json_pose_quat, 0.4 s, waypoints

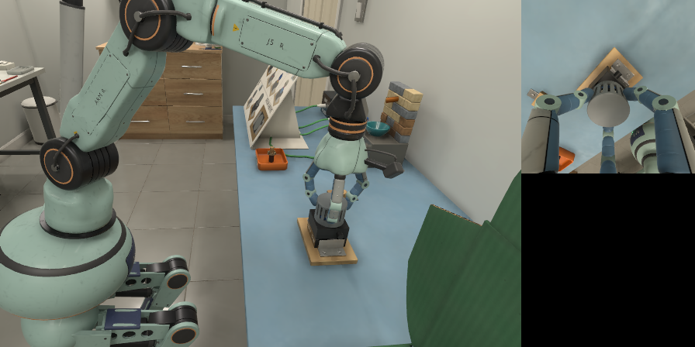R 447 -329 88, 0 -1 -100, -100 1 0, 48, tips 0 -32 145, 28 16 146, -28 16 146. Base. Camera 148 -725 431, 31 81 -50, 94 -33 4
{"arm": {"position": [0.447, -0.329, 0.088], "rotation": [0.003, 0.703, -0.711, 0.002], "gripper": 0.048, "thumb": [0.000, -0.032, 0.145], "index": [0.028, 0.016, 0.146], "middle": [-0.028, 0.016, 0.146]}, "base": [0.000, 0.000, 0.000]}

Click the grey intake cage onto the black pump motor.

{"arm": {"position": [0.447, -0.329, 0.091], "rotation": [0.001, 0.703, -0.711, -0.002], "gripper": 0.033, "thumb": [0.000, -0.033, 0.145], "index": [0.027, 0.016, 0.146], "middle": [-0.027, 0.016, 0.146]}}
